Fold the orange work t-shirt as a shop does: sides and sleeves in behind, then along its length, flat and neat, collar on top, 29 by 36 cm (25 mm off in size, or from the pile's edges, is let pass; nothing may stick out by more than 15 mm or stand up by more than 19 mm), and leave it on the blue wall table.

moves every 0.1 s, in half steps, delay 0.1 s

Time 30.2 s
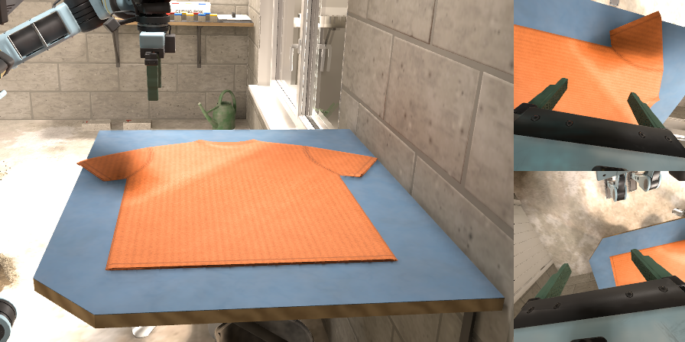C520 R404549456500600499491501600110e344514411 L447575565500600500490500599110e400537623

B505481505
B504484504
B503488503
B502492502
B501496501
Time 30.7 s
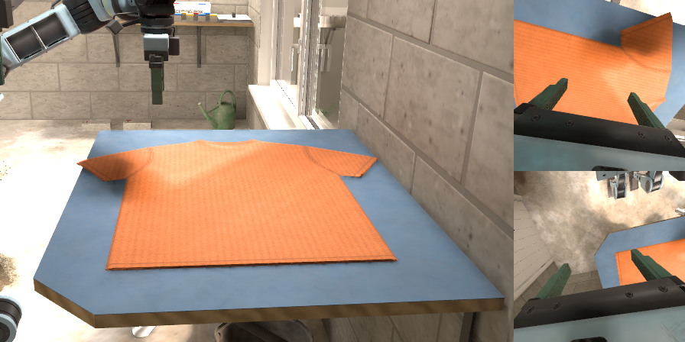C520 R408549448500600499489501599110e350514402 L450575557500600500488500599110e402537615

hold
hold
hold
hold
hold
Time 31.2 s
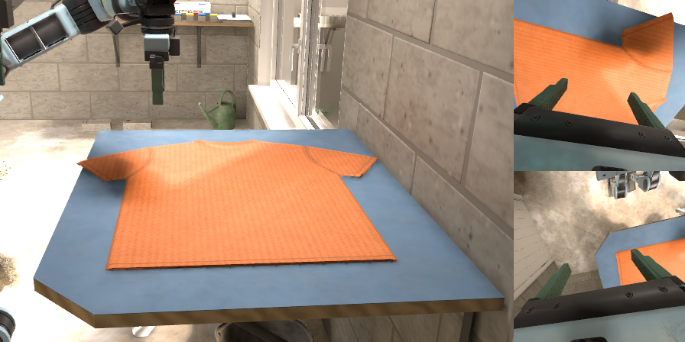C520 R409549447500600499489501599110e350514401 L450575557500600500488500599110e402537614

hold
R499500496500502500500
R500502490502506500500
R503504483506512497500
R504506475508518497500
R503506469508522499500
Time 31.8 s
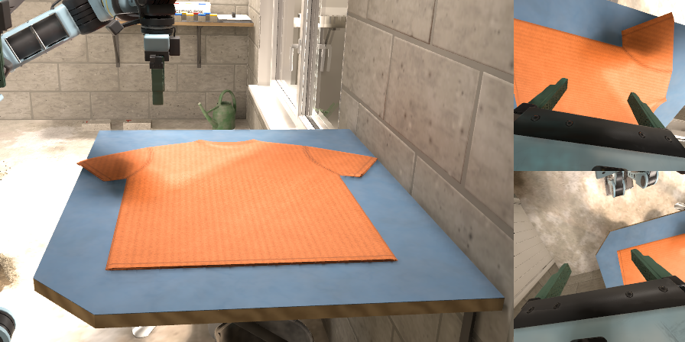C520 R409549445501600502495498600110e349516400 L450575557500600500488500599110e402537614

R504510465510524498500
R506514461510528498500
R505520457512532498500e481538471
R507524454514536500500
R509530454516536501500
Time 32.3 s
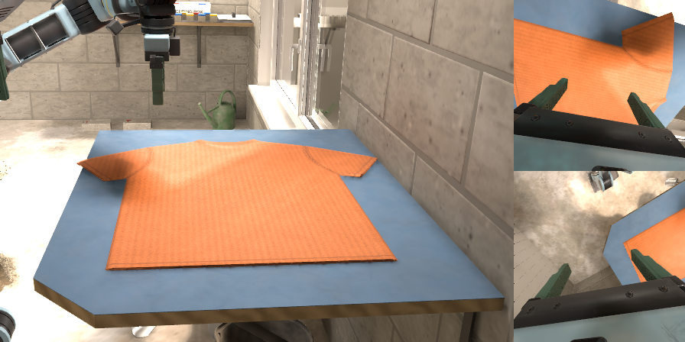C520 R410553434505599512522488597110e346524392 L450575557500600500488500599110e402537614

R511536456519538503500
R514542459519538505500
R515548465519538507500e502570465
R518554473520538509500e513580466
R523560482518536511500e520580470
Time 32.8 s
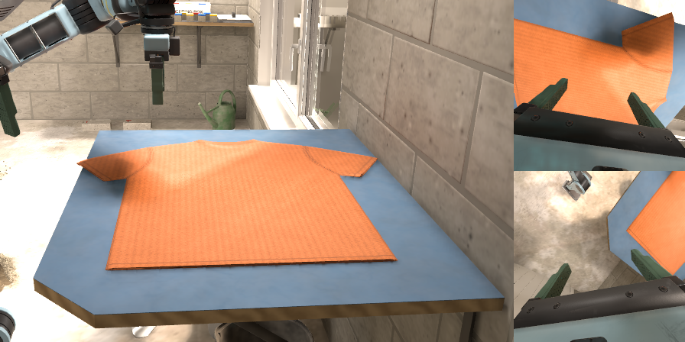C520 R414564423507596527554473580110e344540383 L450575557500600500488500599110e402537614

R527564494519534515500e527574477
R529564505517530516500e534572482
R533562517515528518500e547570488
R537560528511526518500e556568493
R539560538509524519500e564560498
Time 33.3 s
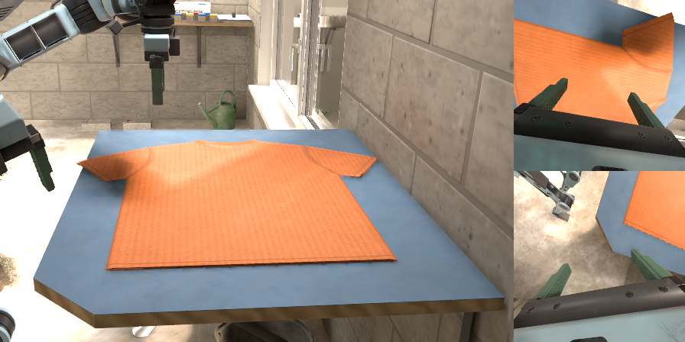C520 R422582424504591541579472555110e352561377 L450575557500600500488500599110e402537614

R538554548505520519500
R538550557501518520500
R537546565497516519500e576534518 Le500500500
R535538567494514515500e575516522
R534530571490514514500e577508528
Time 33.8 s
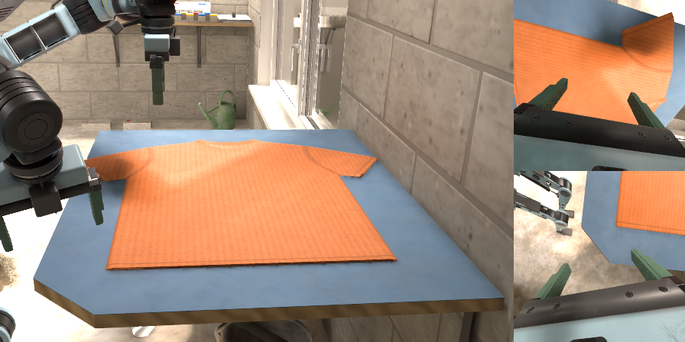C520 R432595439495590542591486539110e371575379 L450575557500600500488500599110e402537614

R530530570488514512500e576504532
R525526567485512510500e571496535
R520520564483512507500e567486538
R518516558480512503500e558480535
R516514550480510501500e555474538
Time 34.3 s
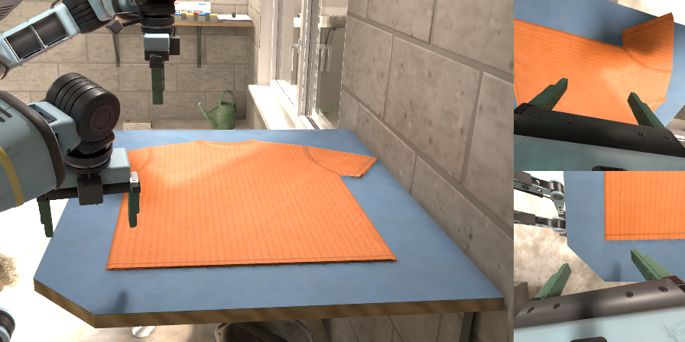C520 R439602457491595531596500529110e390574388 L450575557500600500488500599110e402536614

R515510544480510499500e549472537
R515508540479510497500e542472534
R512508535481510495500e536470533
R510504527483510495500e531468531
R509502521483510495500e523472529
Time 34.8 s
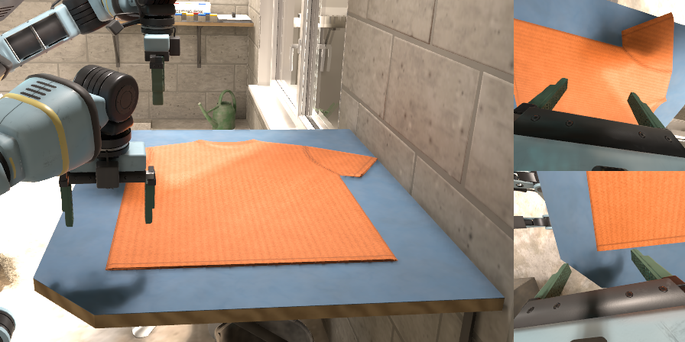C520 R443605468495599513598503519110e403567398 L450575557500600500488500599110e402537614

R509502517485508494500e520474525
R508500513489506494500e516478522
R506502509491506495500e511480516
R505502507493504497500
R503498504496502499500
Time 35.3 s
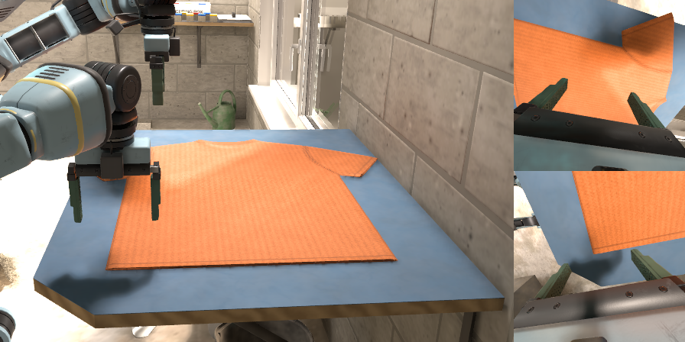C520 R445605472500600502599500512110e408561404 L450575557500600500488500599110e402537614

hold
R500500500
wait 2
R500502502500500500460 L489510508500486500460
R500506500500500500460 L478522516500470500460
R500510500500500500460 L475526518500464500460
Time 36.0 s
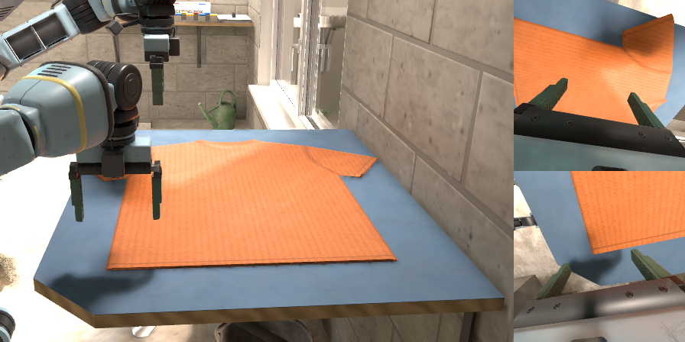C520 R445606472500600500599500512101e409560405 L448576558500600501481499598100e401537617

R500510500500500500460 L475526518500464500460
R502508500500500500465 L475526518500464500466
R502508500 L475526518500464500500
R500508500 L475526518500464500500
R500510500 L477526518500464500500e482500527
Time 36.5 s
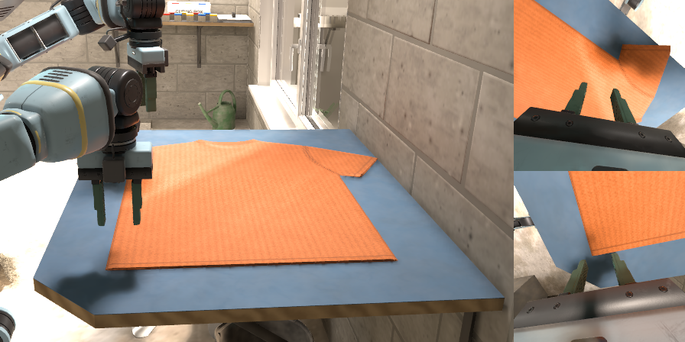C520 R445608472500600500599500512044e409561405 L442583562500600501452500588044e398538624

R502508500 L475526518500464500500e482498525
R500508500 L475526518498466500500e482500525
R500508500 L475526518498466500500e484504525
R500510500 L475526518500464502500e488514526
R502508500 L474524516500464500500e492526528
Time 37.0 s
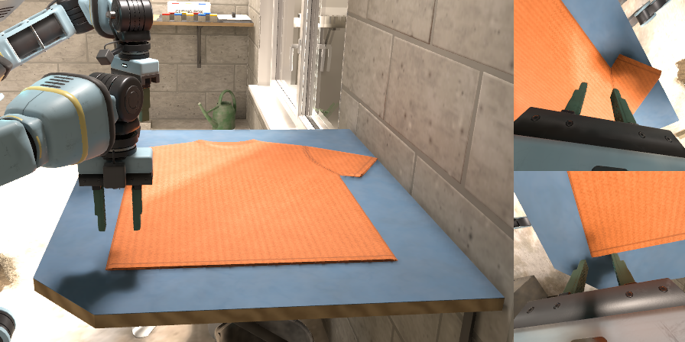C520 R445610472500600500599500512044e409562405 L435590567500600500426500567044e393539631

R502508500 L477526518500464500500
R500508502 L475528520500464500500
R500510500 L475526518500464500500
R500510500 L475526518500466500500
R500508500 L475526518500466500500
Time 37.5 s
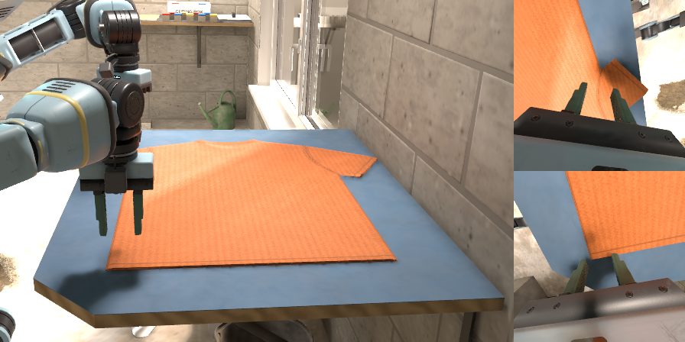C520 R446612472500600500599500512044e409563405 L429597572500600500408500539044e390543638

R500508502 L475526518500464500500
R502508500 L475526518500464502500
R502508500 L477526518500464502500e488526524
R500508500 L477526518500464500500
R500510502 L475526518500464500500
